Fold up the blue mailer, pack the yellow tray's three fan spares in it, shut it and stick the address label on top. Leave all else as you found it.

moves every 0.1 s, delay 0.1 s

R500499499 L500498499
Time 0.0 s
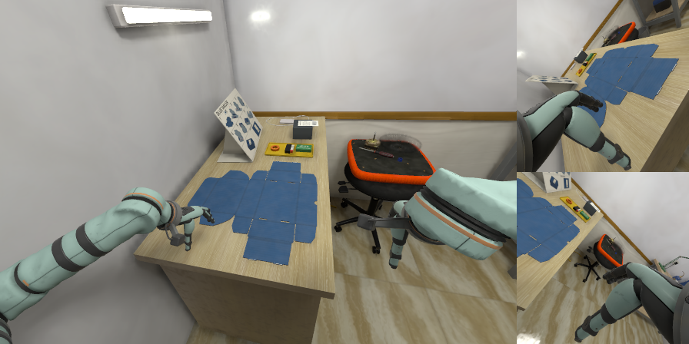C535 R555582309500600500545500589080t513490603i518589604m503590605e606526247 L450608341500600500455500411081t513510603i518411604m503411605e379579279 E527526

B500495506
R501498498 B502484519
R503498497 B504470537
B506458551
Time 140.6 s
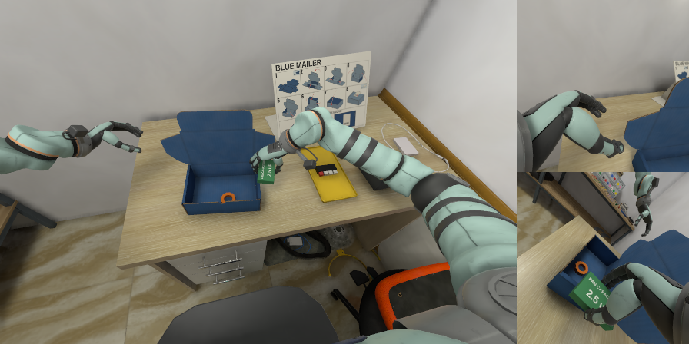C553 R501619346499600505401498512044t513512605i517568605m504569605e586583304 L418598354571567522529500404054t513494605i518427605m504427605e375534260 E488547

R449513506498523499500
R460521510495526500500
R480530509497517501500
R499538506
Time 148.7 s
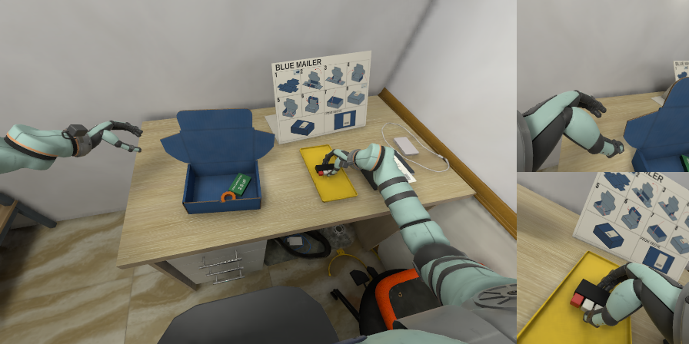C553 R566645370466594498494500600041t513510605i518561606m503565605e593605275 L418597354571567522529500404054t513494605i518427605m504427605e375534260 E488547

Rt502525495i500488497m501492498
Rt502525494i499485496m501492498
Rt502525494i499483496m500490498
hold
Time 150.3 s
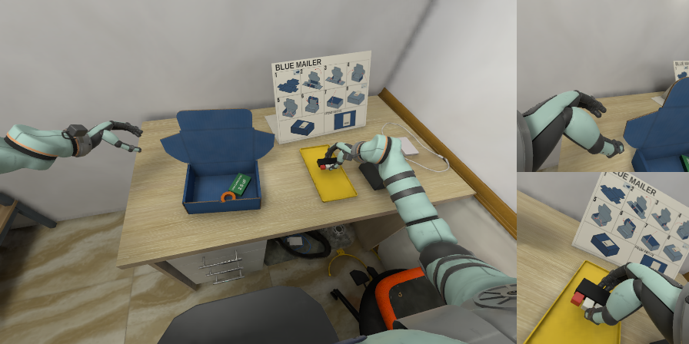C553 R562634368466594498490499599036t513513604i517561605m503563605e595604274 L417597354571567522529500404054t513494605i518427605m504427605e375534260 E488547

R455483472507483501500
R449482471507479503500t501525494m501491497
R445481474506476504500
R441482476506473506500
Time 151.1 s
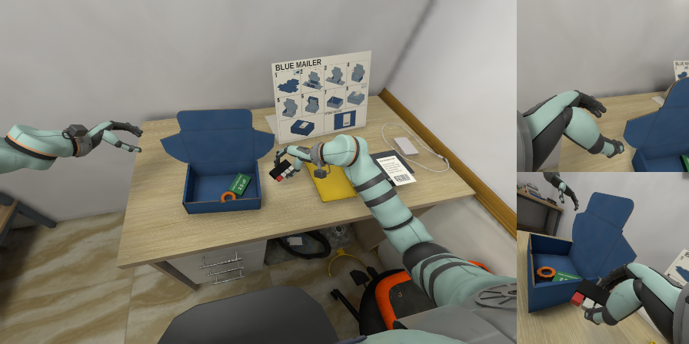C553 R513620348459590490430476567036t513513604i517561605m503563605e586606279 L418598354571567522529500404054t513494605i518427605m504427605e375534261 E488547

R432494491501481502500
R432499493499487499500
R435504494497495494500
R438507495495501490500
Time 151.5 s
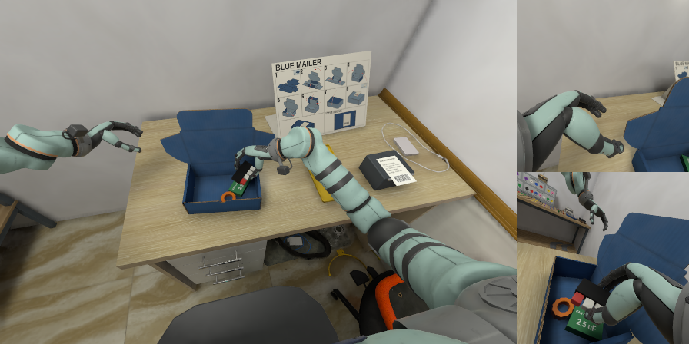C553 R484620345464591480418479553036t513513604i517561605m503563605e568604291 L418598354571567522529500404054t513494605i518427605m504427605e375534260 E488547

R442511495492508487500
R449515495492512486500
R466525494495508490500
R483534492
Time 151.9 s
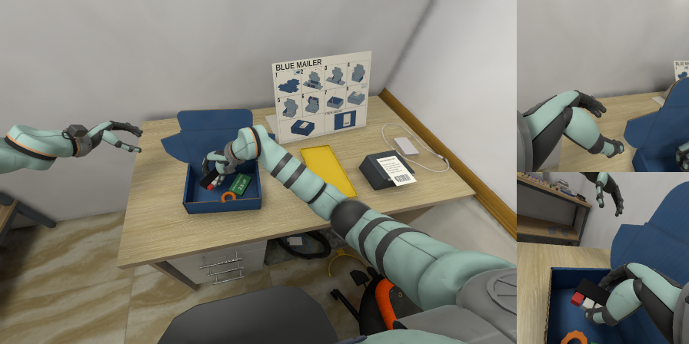C553 R463629343478594473422500563036t513513604i517561605m503563605e550600297 L418598354571567522529500404054t513494605i518427605m504427605e375534260 E488547

R494535493
R498531496
R499525497e496503495
R500518498e500499501
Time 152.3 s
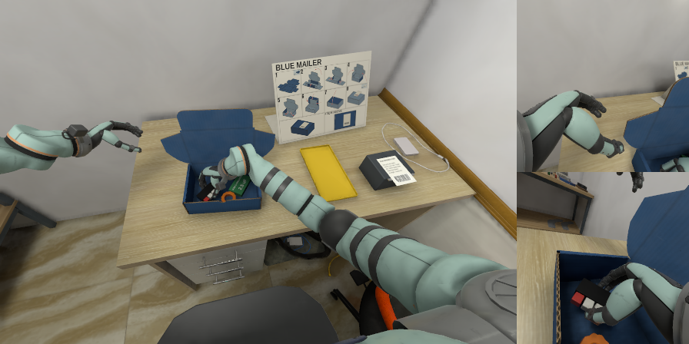C553 R461643341479594473423501563036t513513604i517561605m503563605e546603293 L418597354571567522529500404054t513494605i518427605m504427605e375534260 E488547

R501509499e501499502
Re500499501
hold
R501499500
hold
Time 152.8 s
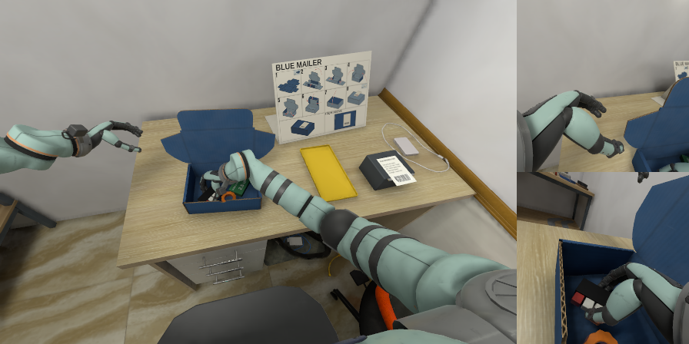C553 R461646341478594473423500563036t513513604i517561605m504562605e547603293 L418598354571567522529500404054t513494605i518427605m504427605e375534261 E488547

Rt500519496i500488497m500493498
Rt500507499i500496499m500498499 L501495500
R501498499t500499500i500501500m500501500 L501491500
R502495499t500499500i500502500 L501489500
R502491500t500499500i500502500m500502500 L501489499
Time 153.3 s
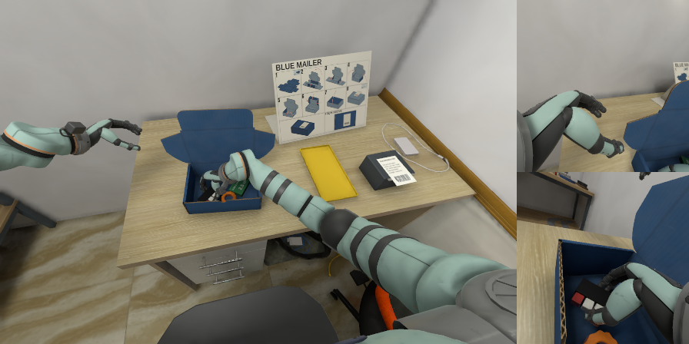C553 R461645341479594473423500563040t513510604i518563605m503564605e547603293 L418595355571567522529500404054t513494605i518427605m504427605e375532260 E488547

R503481501t500498500i500502500m500502500 L501488499
R505470502t500495500i500507500m500506500 L500489500
R507458504t500494500i500509500m500508500 L501489500
R511451504t500496500 L501489500
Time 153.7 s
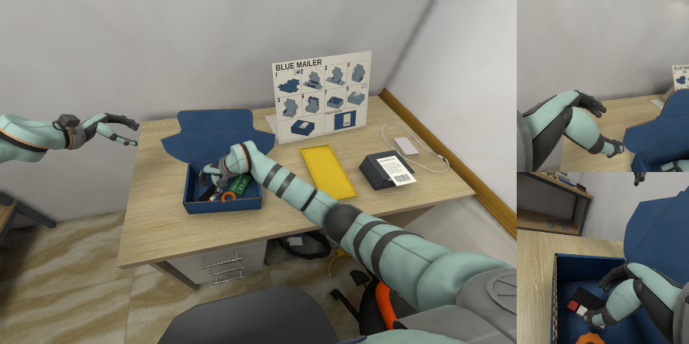C553 R463633342479594474423500564050t513506605i518569606m503569605e550600297 L417591355571567522529500404054t513494605i518427605m504427605e376528260 E488547

R527458496t500499500e507492510 L501489500e504489503
R545467487e544498501 L501490500
R554471482 L502492499
R556474482
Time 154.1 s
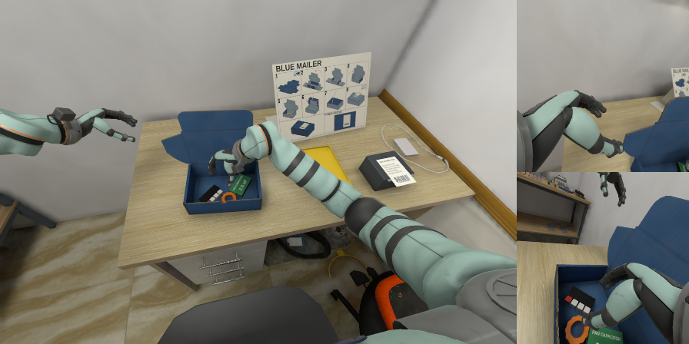C553 R479618339478594474423500564055t513505604i518573605m503573605e567598298 L417588355571567522529500404054t513494605i518427605m504427605e377525260 E488547

R556474485
R556477488
R557478491
R558478492
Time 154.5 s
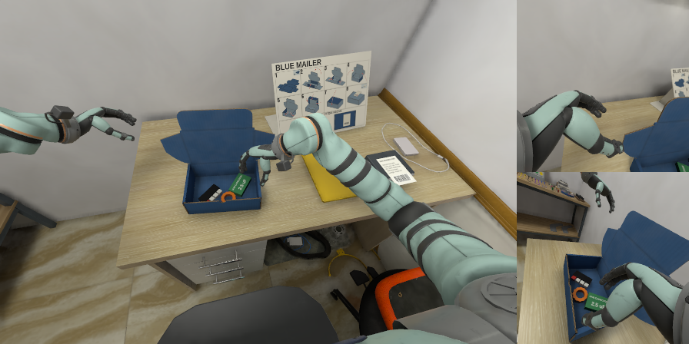C553 R503607333478594474423500564055t513505604i518573605m503573605e588595293 L417588355571567522529500404054t513494605i518427605m504427605e377525260 E488547

R556479492
R551482493
R534488496
R515494498
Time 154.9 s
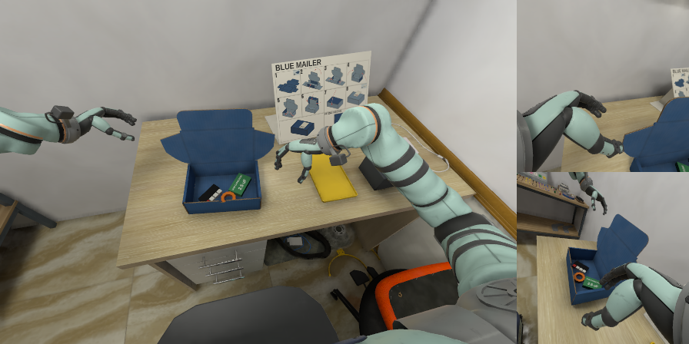C553 R523600331478594474423500564055t513505604i518573605m503573605e602590286 L417587355571567522529500404054t513494605i518427605m504427605e376525261 E488547

hold
R501499500
hold
hold
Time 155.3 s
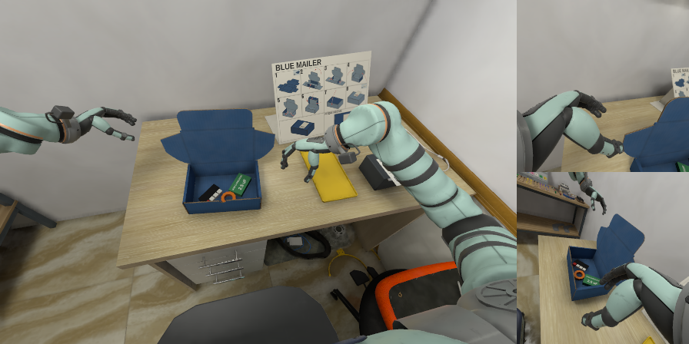C553 R525600331479594473423500563055t513505604i518573605m503573605e603590285 L417588355571567522529500404054t513494605i518427605m504427605e377525260 E488547

hold
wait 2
L499499499
hold
hold
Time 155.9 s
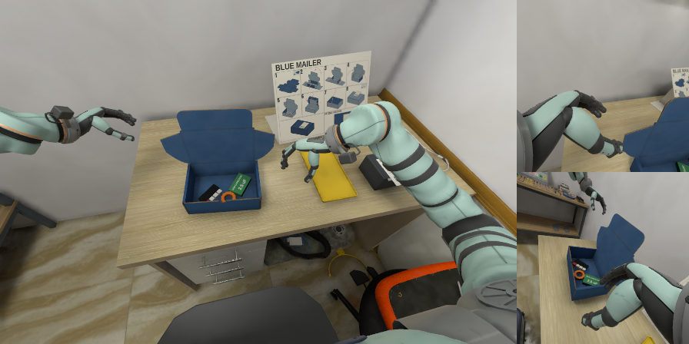C553 R525600331479594473423500563055t513505604i518573605m503573605e603590285 L417588355571567522529500404054t513494605i518427605m504427605e376525260 E488547

hold
R500501499 L500501499
R500509499e502508502 L500509499e502506505
R500517499e503516504 L500518499499500500500e502511507
R500521500e503521505 L500522500e500516507
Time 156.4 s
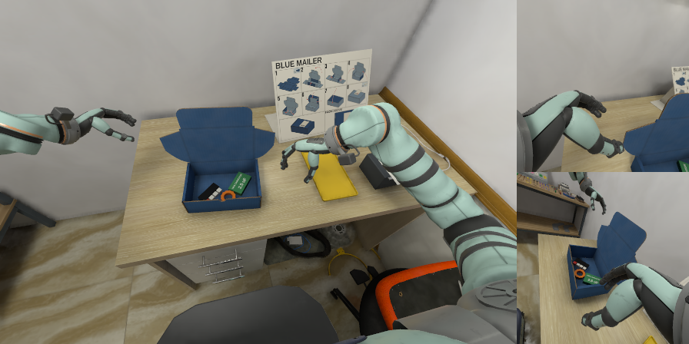C553 R525601329479594473423501564055t513505604i518573605m503573605e604589284 L417589354571567521529499404054t513494605i518427605m504427605e377524261 E488547

R500517500e503519506 L501516500e499514505
R501510499e503514505 L501509499501500500500e500509503
Re502505503 L501500497
hold
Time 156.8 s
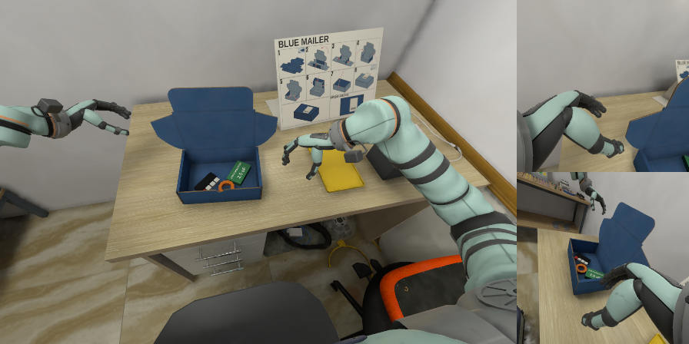C556 R526598325479594473423500564055t513505604i518573605m503573605e607587281 L418586349571567521529499404054t513494605i518427605m504427605e377519256 E488547

R500498497
hold
hold
hold
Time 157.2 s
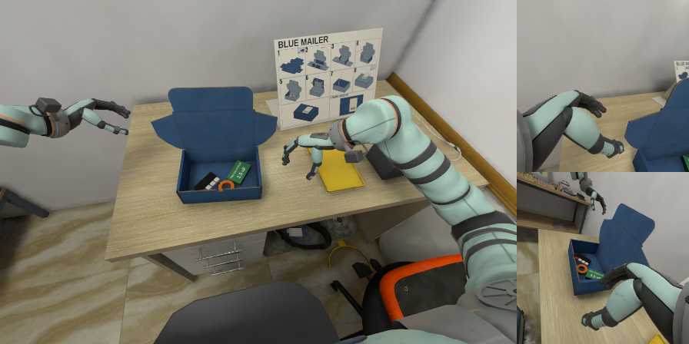C555 R526598325479594473423500563055t513505604i518573605m503573605e607587282 L418586350571567521529499404054t513494605i518427605m504427605e377520257 E488547

R499498499501499501500
R497495497501497503500e500499501
R493492495501495506500e501498501
R489489493502492509500e501498501
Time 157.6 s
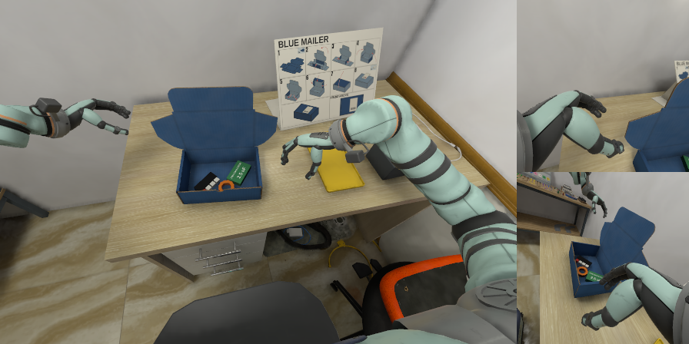C555 R524597325475593473420496560055t513505604i518573605m503573605e607586282 L418586350571567521529499404054t513494605i518427605m504427605e377520257 E488547

R486485491503490513500e502498501
R483480490503489517500e502497501
R482475490503489520500e502497501
R482469491504490523500e502496501
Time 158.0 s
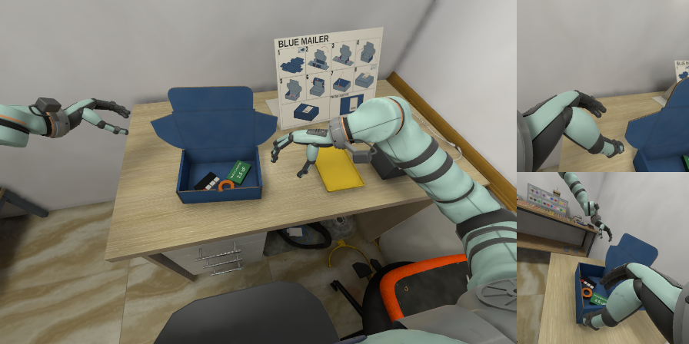C555 R516588321458587473415473546055t513505604i518573605m503573605e608585282 L418586350571567521529499404054t513494605i518427605m504427605e377519257 E488547

R482464492503493526500e502496500
R484458496502496529500e503496500 L500498499
R488454501501500531500e503496500
R493451509500505531500e503496500
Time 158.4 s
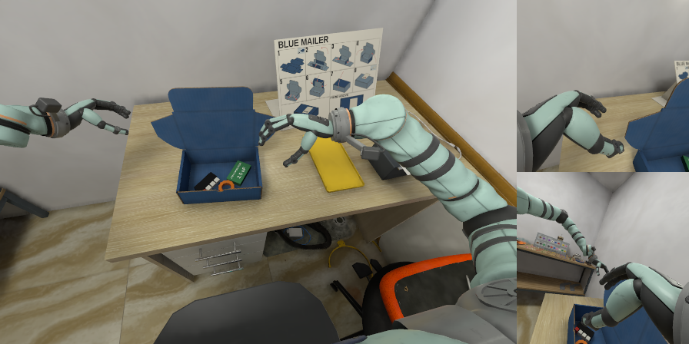C555 R508570320428564472431439539055t513505604i518573605m503573605e610582282 L418586350571567521529499404054t513494605i518427605m504427605e377519257 E488547

R498451517497510530500e503496501
R504456526494515528500e503496500
R509464534491520524500e503496500
R514474541487524520500e503496500
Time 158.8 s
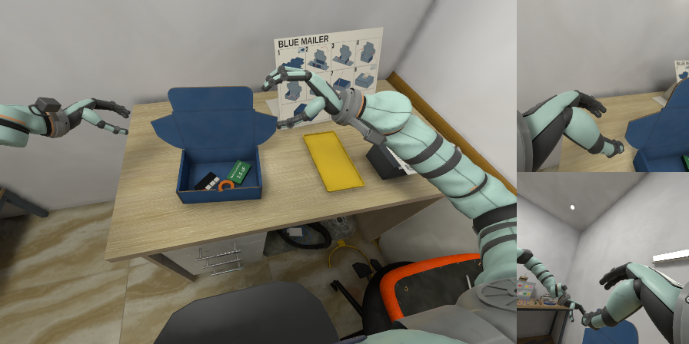C555 R509550331405528487470422555055t513505605i518573605m503573605e612579282 L418586350571567521529499404054t513494605i518427605m504427605e377519257 E488547

R518487545484526514500e503496500
R520501546481526507500e502495500
R520514543479524502500e502495500
R520526536477522496500e502495501
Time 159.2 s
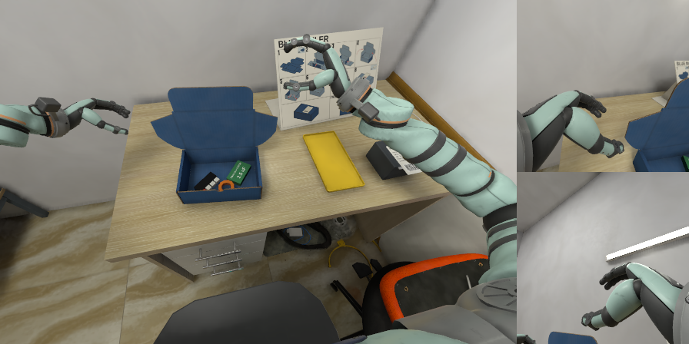C555 R517550352403517518504439579055t513505605i518573605m503573605e614576282 L418586350571567521529499404054t513494605i518427605m504427605e377520257 E488547

R519534528476519492500e503495501
R517540519475515489500e502495501
R515541510476511487500e502495501
R513540501478507486500e502495501
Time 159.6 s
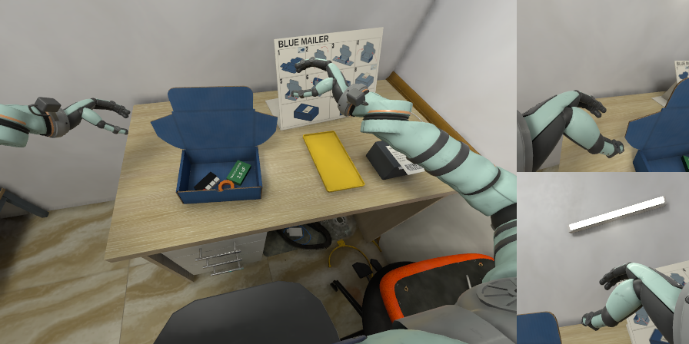C555 R525567362413540529518470594055t513505605i518573605m503573605e615574282 L418586350571567521529499404054t513494605i518427605m504427605e377519257 E488547

R511536495480504487500e502495501
R509530492482501488500e501495502
R508525490485499489500e501495502
R506519490488499491500e500496502
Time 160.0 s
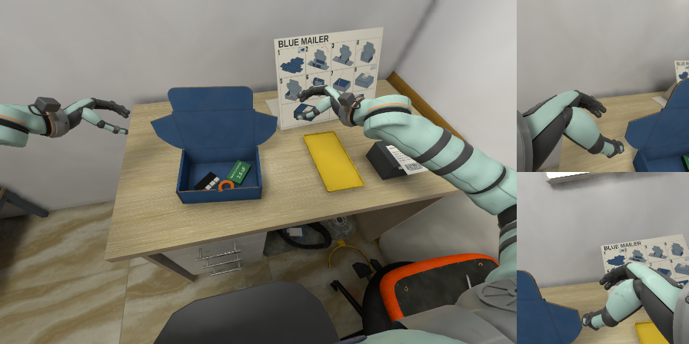C555 R529583359423561518516493598055t513505605i518573605m503573605e616572282 L418586350571567521529499404054t513494605i518427605m504427605e377519257 E488547

R504513492492499494500e499498502
R502506494495499497500e500499501
R501502497
hold
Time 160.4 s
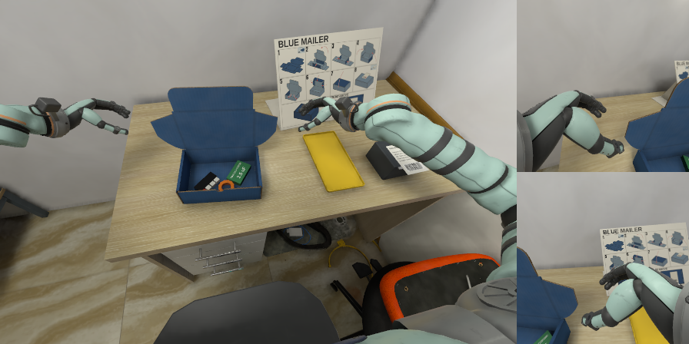C555 R530587357426567511515500599055t513505605i518573605m503573605e616571282 L418586350571567521529499404054t513494605i518427605m504427605e377519257 E488547

hold
R492501503500497499500t500502500i500499500m500498500 L505501502500502500500i500501500m500502500
R485503507500495499500t500505500i500495500m500495500 L509504505501503500500t500496500i500505500m500505500
R482504510501494500500t500505500 L509506506501503501500
R481505510501494500500t500505500i500495500m500495500 L509506506500504501500t500496500i500505500m500505500
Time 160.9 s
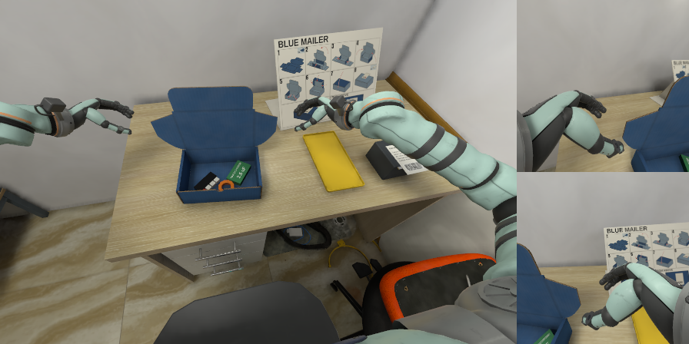C555 R526589359426567507510500599049t513508605i518570605m503570605e612573286 L421587351572567520526500404050t513493605i518430605m504430605e378521260 E488547

R481504509500494500500t500505500i500495500m500495500 L510504506500504500500t500496500i500505500m500505500
R483504507500494500500i500495500m500495500 L510504505500504500500t500496500i500505500m500505500
R486505504t500504500i500495500m500495500 L510505505500504500500t500496500i500505500m500505500
R488505500t500504500i500495500m500495500 L510505505501503500500t500496500i500505500m500505500
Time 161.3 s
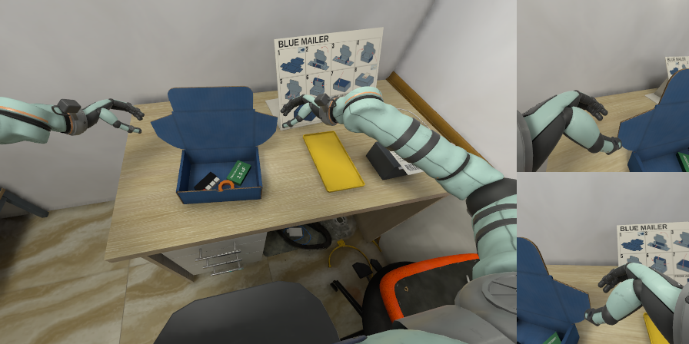C555 R518591363426567501501500600038t513513605i518564605m503564605e606575291 L425590354573567515520500402040t513488605i518436606m504436605e382523265 E488547

R489505498t500504500i500495500m500495500 L511505503501502500500t500496500i500506500m500505500
R490505498t500504500i500495500m500495500 L511505501t500495500i500506500m500505500
R492504498t500504500i500495500m500495500 L510505500t500495500i500506500m500505500
R494503498t500504500i500494500m500495500 L510504500t500495500i500506500m500505500
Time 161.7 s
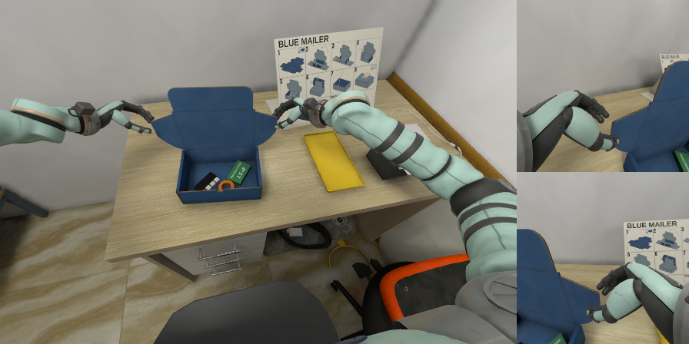C555 R513594363426567501501500600028t513517605i518558605m504558605e603579293 L430593356573567513518500402028t513483605i518443606m504442605e383526268 E488547

R495502498t500505500i500494500m500495500 L509504499t500495500i500506500m500505500
R496501499t500505500i500494500m500495500 L507503499t500495500i500506500m500505500
R498500499t500505500i500494500m500495500 L505502499t500494500i500506500m500505500
R499499499t500505500i500494500m500495500 L504501499t500495500i500506500m500505500
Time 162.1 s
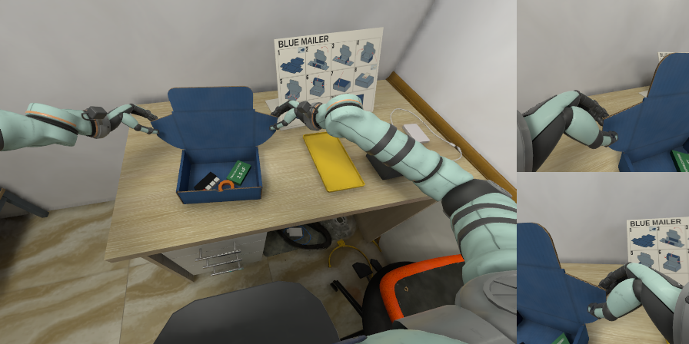C555 R511596362426567501501500600016t513523605i518551606m504552605e602580293 L433595356573567513518500402016t513478605i518450606m504448605e383529269 E488547

Rt500505500i500494500m500495500 L503500499t500494500i500506500m500505500
Rt499505500i500494500m500495500 L502500499t500494500i500506500m500505500
Rt499505500i500495500m500495500 Lt500494500m500506500
Rt500505500i500496499m500495500 Lt500494499i500503499m500505499
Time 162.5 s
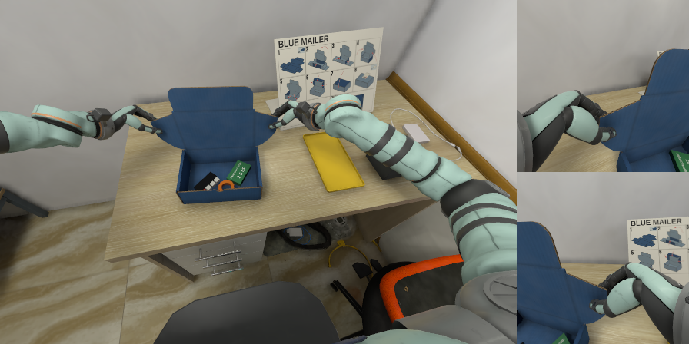C555 R511596362426567501501500600004t513528605i518545606m504546605e601580293 L434596356573567513518501402003t513471605i518456606m504454606e383529269 E488547

Rt500506500 L500498499500499500500t500496500i500503499m500502500
R500499498t500504498i500496498m500499499 Lt500491497i499507498m500501499
Rt501511496i499492497m500497498 Lt502484494i499510496m500503498
Rt502518493i498488495m500495497 Lt502479491i498513494m500505497
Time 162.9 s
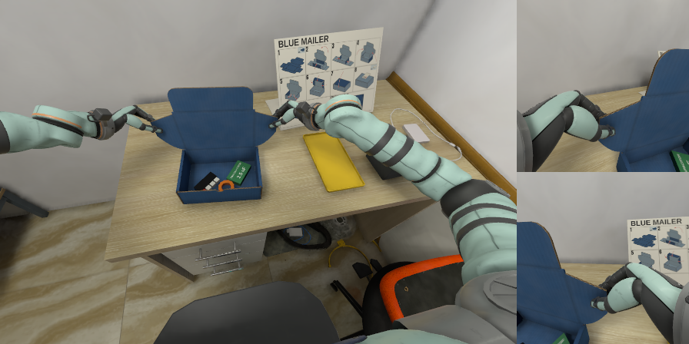C555 R511596362426567501501500600000t513531605i518542605m503544605e601580293 L434596356573567514518500402000t513469605i518458605m504456605e383529269 E488547

Rt502519492i498487494m500494496 L501499498i498514494m500506497
Ri500487494m501494497 L501499496500497500500t502480492i497515493m500507497
R501499497500502500500i501486494 L502499493500493500500
R500499490500511500500i499487494 L504499489500488500500
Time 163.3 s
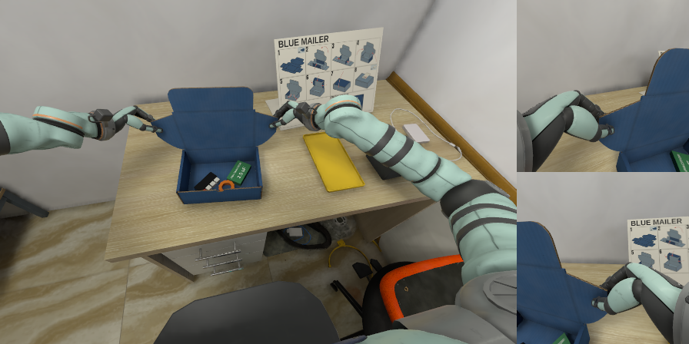C555 R511596362426567501502500600000t512532604i516542605m503543605e601580292 L434596355572567516522500402000t512468605i518458605m503457605e381532266 E488547

R498500483500522500500 L505500486500482500500
R496500481500527500500 L506500484500477500500
R493499482501527500500 L509499485500475500500
R489499483501524500500t504518493m500492496 L513499487501477499500
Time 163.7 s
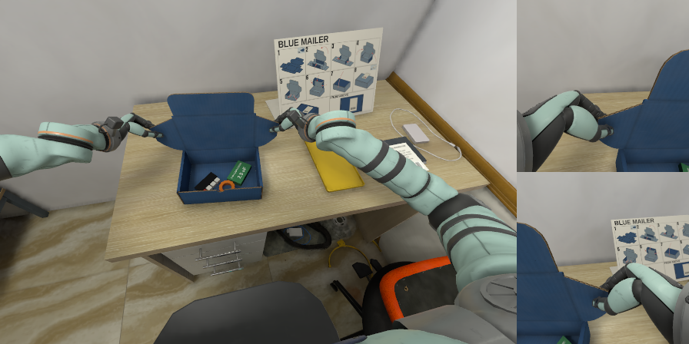C555 R511596357431568525533500594000t511532604i516541605m504544605e594593289 L435596351564568536549500413000t511468604i517459605m503456606e375545259 E488547

R487499484500521501500 L516499488501480499500e506528506
R484500485500519501500 L519499489501481499500t506481492m501508495e512536510
R483500487501519500500 L519500490501481499500e517542513
R482501488501519500500e441527485 L520500491501481500500m500505497e523545515
